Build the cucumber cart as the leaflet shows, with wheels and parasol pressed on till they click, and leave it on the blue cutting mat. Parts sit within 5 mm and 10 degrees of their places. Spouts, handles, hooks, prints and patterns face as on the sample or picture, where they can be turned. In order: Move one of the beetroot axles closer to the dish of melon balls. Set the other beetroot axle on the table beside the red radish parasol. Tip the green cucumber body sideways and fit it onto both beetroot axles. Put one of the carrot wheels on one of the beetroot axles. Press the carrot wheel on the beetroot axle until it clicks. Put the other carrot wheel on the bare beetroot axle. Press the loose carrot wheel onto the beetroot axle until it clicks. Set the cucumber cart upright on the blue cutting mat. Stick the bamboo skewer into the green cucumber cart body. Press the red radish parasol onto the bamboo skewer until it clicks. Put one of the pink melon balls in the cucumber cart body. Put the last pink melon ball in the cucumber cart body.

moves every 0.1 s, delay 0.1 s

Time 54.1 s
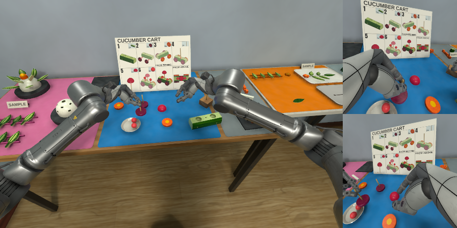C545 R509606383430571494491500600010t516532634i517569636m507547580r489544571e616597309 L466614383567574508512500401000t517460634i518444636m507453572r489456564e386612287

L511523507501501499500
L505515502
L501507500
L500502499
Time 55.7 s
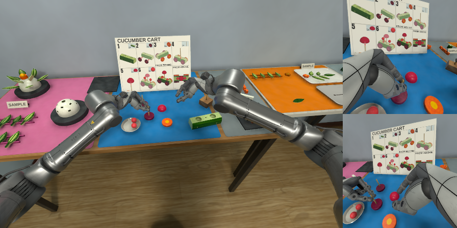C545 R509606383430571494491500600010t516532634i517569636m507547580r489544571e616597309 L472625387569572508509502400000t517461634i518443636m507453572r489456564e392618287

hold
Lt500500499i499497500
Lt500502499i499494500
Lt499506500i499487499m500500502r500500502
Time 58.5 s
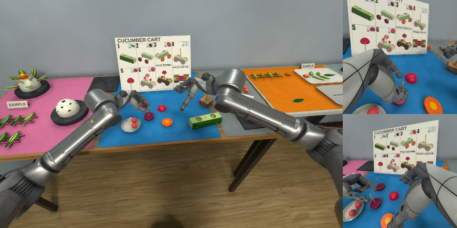C545 R510607383432573493487497599104t509490633i525612635m506612635r489613631e617595309 L472623387569572508509501400019t514474634i517424636m507453580r489457571e392617287

R507502496510486491500 L493480489500503510500t498510500i500490500e486478509
R507503495511486491500 L490484484501505514500
R508503495511486492500 L488486481501506517500
R508503495511486492500 L486488479500507518500
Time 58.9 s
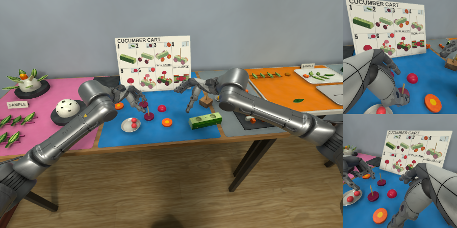C545 R513609382442581492468486594104t509490633i525612635m506612635r489613631e621589309 L469617383560580506505503400038t512487634i516412636m507453580r489457571e387610290

R508502496511485491500 L486488479500507519500
R507503495511485491500 L486488478501507520500
R507503495511486491500 L487489478501507520500
R507503495511486492500 L487489479500507519500
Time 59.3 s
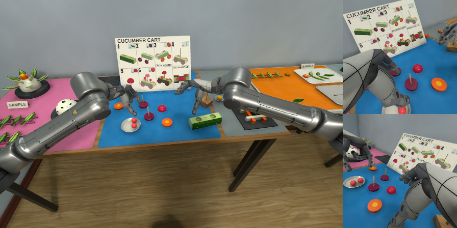C545 R516611380453588495447477582104t509490633i525612635m506612635r489613631e624582309 L462613375537593502495505400039t512488634i516411636m507453580r489457571e380599292

R508504495510485492500 L487490479500506518500
R508503495510485491500 L489491483500505516500
R507503494511486491500 L492493487500504512500
R507503494511486491500 L496496492499503507500
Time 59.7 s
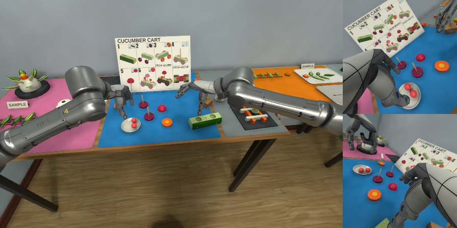C545 R520613379465594500429473565104t509490633i525612635m506612635r489613631e626575309 L456609367513599502486503401039t512488634i516411636m507453580r489457571e376590294

R507504494511486491500
R508504495511485491500
R508504494510485492500
R507504494510486492500
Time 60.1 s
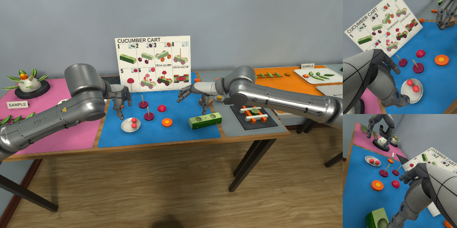C545 R524615377476597510414474544104t509490633i525612635m506612635r489613631e628570309 L455609365507600501483502401039t512488634i516411636m507453580r489457571e375588295

R507504494511486491500
R508504494511486491500
R508504494510485491500
R508504494510485491500
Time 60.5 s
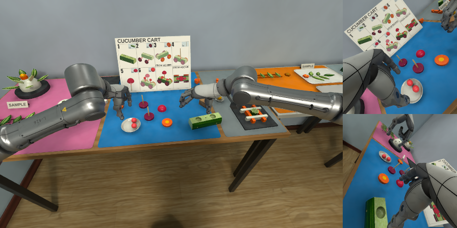C545 R527617376485597520405480522104t509490633i525612635m506612635r489613631e629567309 L455609365507600500483502401039t512488634i516411636m507453580r489457571e375588295

R507504494511486492500
R508505494511486492500
R508505494511486491500
R508504494510486491500
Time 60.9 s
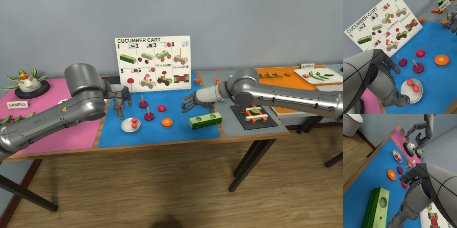C545 R531619374491594533400490500104t509490633i525612635m506612635r489613631e630564308 L455609365507600500483502401039t512488634i516411636m507453580r489457571e375588295

R507504494510486492500
R507504495509488493500
R505503496506492495500
R503501497503495497500
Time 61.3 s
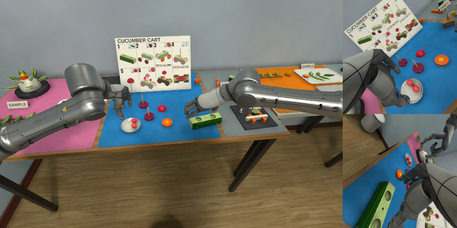C545 R534621373494589544402503480104t509490633i525612635m506612635r489613631e631562307 L455609365507600500483502401039t512488634i516411636m507453580r489457571e375588295

hold
hold
hold
hold
R499499499
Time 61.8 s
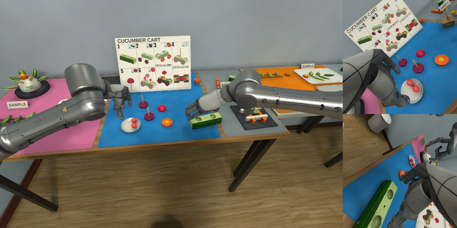C545 R535622373494588546403506476104t509490633i525612635m506612635r489613631e632562307 L455609365507600500483502401039t512488634i516411636m507453580r489457571e375588295

R498499499
hold
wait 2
R500503499
R500508499501500500500
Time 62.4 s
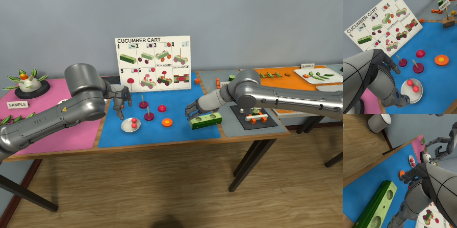C545 R534622373494588546403506476104t509490633i525612635m506612635r489613631e631562307 L455609365507600500483502401039t512488634i516411636m507453580r489457571e375588295

R500514499
R500519498
R500520498e497509502
R500517499
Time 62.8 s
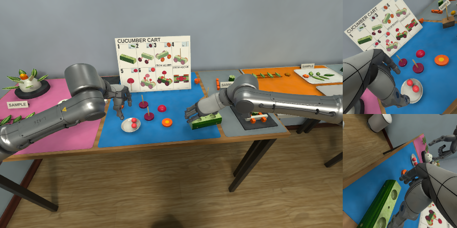C545 R535627373494588547403506476104t509490633i525612635m506612635r489613631e631565307 L455609365507600500483502401039t512488634i516411636m507453580r489457571e375588295

R500511499
R500506499
hold
hold
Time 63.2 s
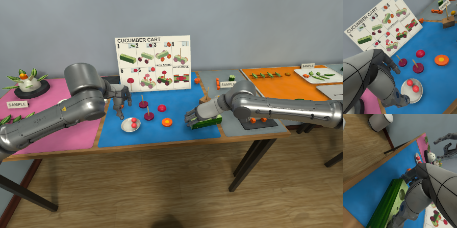C545 R535632373494588547403506476104t509490633i525612635m506612635r489613631e631567307 L455608365507600500483502401039t512488634i516411636m507453580r489457571e375588295

Rt501504501i500499501m500497501r500498500
Rt501507501i500495501m500494501r500494500
Rt502510500i500492500m500491500r500491500
Rt500500501i500491500m500489500r500490500
Ri500502500m500495500r500490500
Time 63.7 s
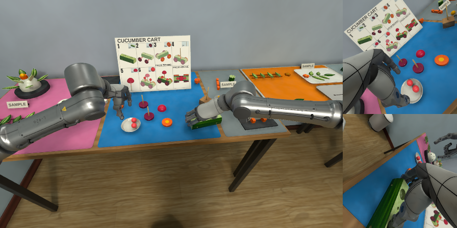C545 R535632373494588547403506476096t510495634i525608636m506607636r489607631e631567307 L455608365507600500483502401039t512488634i516411636m507453580r489457571e375588295

Rt500508501i500500501m500501500r500498500
Rt501518502i500497501r500502500
Rt501521502i500491501m500501500
R499500499t500516501m500496500r500496500
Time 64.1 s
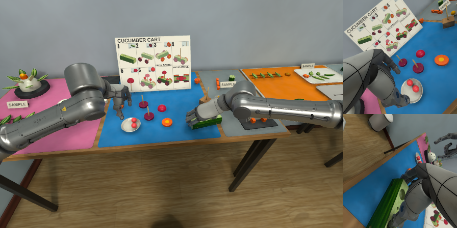C545 R535632373494588547403506476094t510496634i525606636m507606635r489602631e631567307 L455608365507600500483502401039t512488634i516411636m507453580r489457571e375588295

Rt500513501m500494500
Rt500513501
Rt500513501r500500501
Rt500513501
R500499498t499513501
R500496498t499512501r501498500
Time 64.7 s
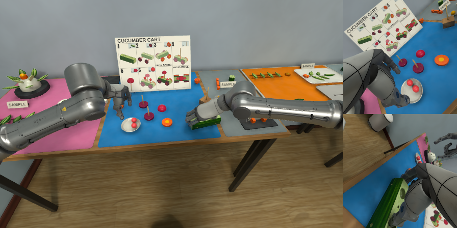C545 R535632373494588547403506476090t510499634i525605636m507605635r488601632e631567307 L455608365507600500483502401039t512488634i516411636m507453580r489457571e375588295

R500493499t499512501
R499486500500501500500t499513500i499491501m499494500
R497481500499501500500t499513500r500498500
R494480502497503501500t499513500
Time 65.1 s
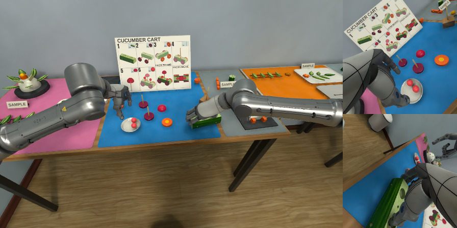C545 R534629373494588547403506477089t510499634i525604636m507605635r489600632e631566307 L455608365507600500483501401039t512488634i516411636m507453580r489457571e375588295

R490482505494505503500t499514501i499493501r500498500
R484486508490508505500t499514501r501498500
R479489510487509506500t499514501
R478491512485511506500t499514501
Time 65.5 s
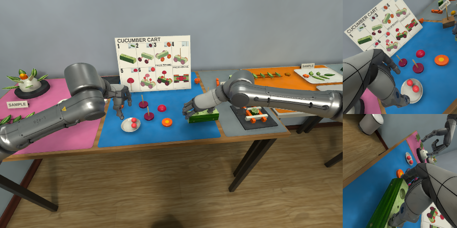C545 R530624375493593537401498485089t510499634i525604636m507604635r489600632e628564310 L455608365507600500483502401039t512488634i516411636m507453580r489457571e375588295

R478491512485511507500t499514501
R478491512485511507500t499514501
R478492512486511507500t498514501
R478492512486511507500t498514501
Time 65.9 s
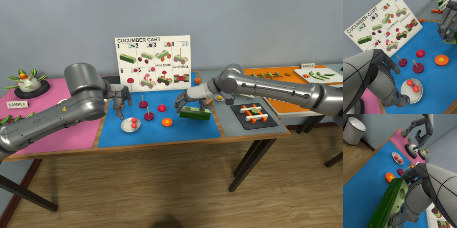C545 R521621380488598518401487501089t510499634i525604636m507604635r489600632e621566317 L455608365507600500483502401039t512488634i516411636m507453580r489457571e375588295

R478492512486511507500t498514501
R479492512485511507500t498514501
R479493512485511507500t498514501m500495501
R479493511486511507500t498514501
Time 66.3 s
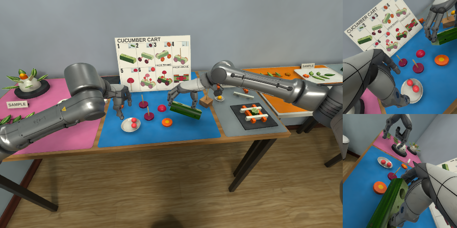C545 R511619384479598499404480521089t510499634i525604636m506604635r489600631e613568323 L455608365507600500483502401039t512488634i516411636m507453580r489457571e375588295

R479493511486512507500t498514501e479505512
R479493512485512507500t498514501e479504511
R479493511485511507500t498514501e478505511
R479493511486511507500t498514501e479505510
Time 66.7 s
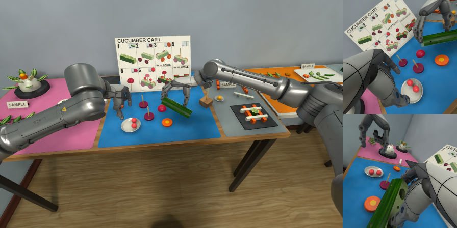C545 R502617389468593483412477540089t510499634i525604636m507604636r489599632e605570327 L455608365507600500483502401039t512488634i516411636m507453580r489457571e375588295

R480493511486511507500t498514501e480504509
R480494511485511507500t498514501e478506509
R479494511485511508500t498514501e478507508
R479494511485512508500t498514501e479506508
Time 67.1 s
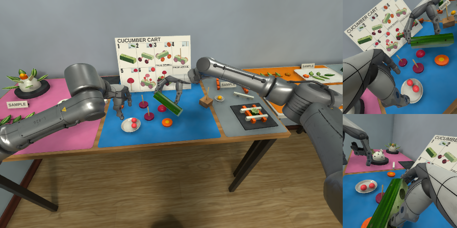C545 R493615393455584469421479558089t510499634i525604636m507604636r489599632e597572331 L455609365507600500483502401039t512488634i516411636m507453580r489457571e375588295

R480494511486512507500t498514501e480505507
R480494510485511507500t498514501e479504507
R480493511485511507500t497514501
R479494510485512507500t497514501
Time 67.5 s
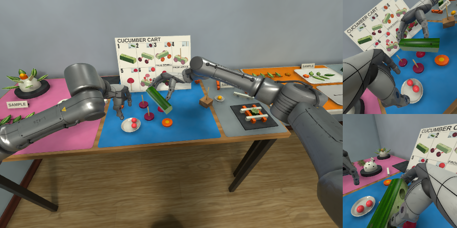C545 R484613398441571461434485573089t510499634i525604636m507604636r489599632e590574333 L455608365507600500483502401039t512488634i516411636m507453580r489457571e375588295

R479495509486512507500t497514501
R480496509486511507500t497514501
R481496509486510507500t497514501
R485499507488509506500t497514501
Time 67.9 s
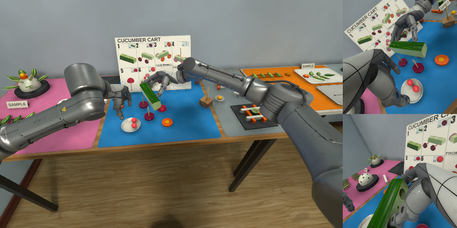C545 R475611402429556458447496585089t510499634i525604636m507604636r489599631e583575335 L455608365507600500483502401039t512488634i516411636m507453580r489457571e376588295

R489503505492507504500t497514501
R494505501495504502500t497514501
R498504500t497514501
R501502499t497514501
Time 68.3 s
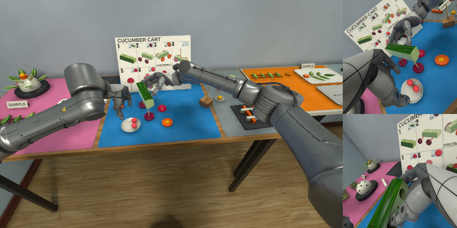C545 R470613404423548458454503589089t510499634i525604636m507604636r489599631e578577336 L455608365507600500483502401039t512488634i516411636m507453580r489457571e376588295

Rt497514500
Rt497514500
Rt497514501
Rt497514501
Rt497514501
R501497498t496514501
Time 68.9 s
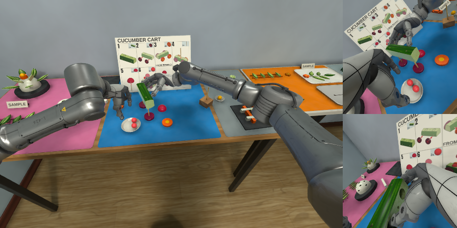C545 R470613405423548458454503589089t510499634i525604636m507604636r489599631e578578336 L455608365507600500483502401039t512488634i516411636m507453580r489457571e376588295

R502497498t496514501
Rt496514501i500493501
R501498498499500501500t496514500
Rt496514500
R501498498t496514500
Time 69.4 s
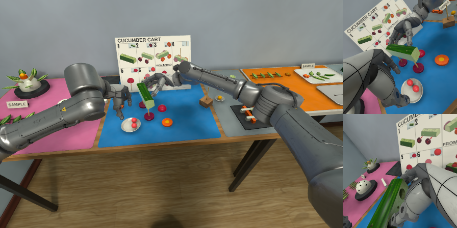C545 R471613404422547458454503589089t510499634i525604636m507604636r489599631e578578336 L455608365507600500483502401039t512488634i516411636m507453580r489457571e376588295

R501498498500500501500t496514501
R502497497501500503500t496514501
R503498496502500504500t496514501
R503499496503500505500t496514501
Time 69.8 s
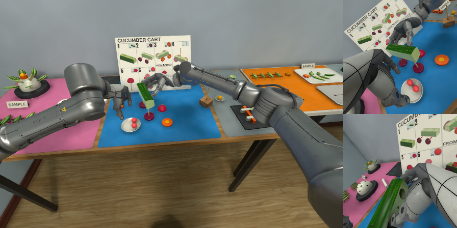C545 R471613404421546458454502589089t510499634i525603636m507604636r489599631e579579335 L455608365507600500483502401039t512488634i516411636m507453580r489457571e376588295

R502500497502500505500t496514501
R502502497501500504500t496514501r501499500
R501502499t496514501m499496500
R500502499t496514500
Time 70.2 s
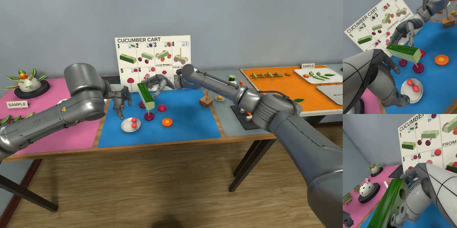C545 R471614403419542460454496589089t510499634i525603636m507604636r489599631e580584333 L455608365507600500483502401039t512488634i516411636m507453580r489457571e376588295

R500500500t496514500
Rt496514500
R501498500t496514501m500496500
R500498499t496514501
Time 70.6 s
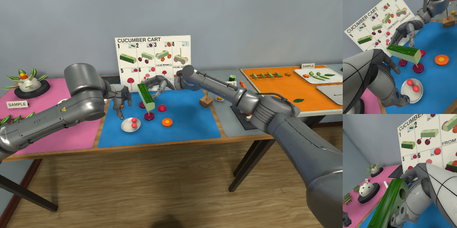C545 R471615404419542460454496589089t510499634i525603636m506604636r489599631e579585333 L455608365507600500483502401039t512488634i516411636m507453580r489457571e376588295

Rt496514501
Rt496514501
Rt496514501
R501498499500501500500t496514501
Rt496514500
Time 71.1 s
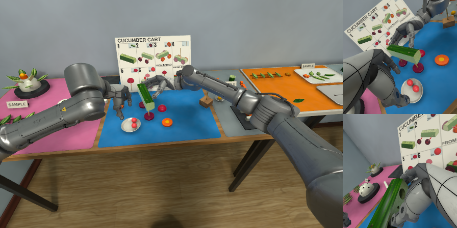C545 R471615404419542460454496589089t510499634i525603636m507604636r489599631e579585333 L455608365507600500483502401039t512488634i516411636m507453580r489457571e376588295

R501498499499501500500t496514500
R501498500498501499500t496514500
R501499500497500499500t496514501
R501500500497500498500t496514501
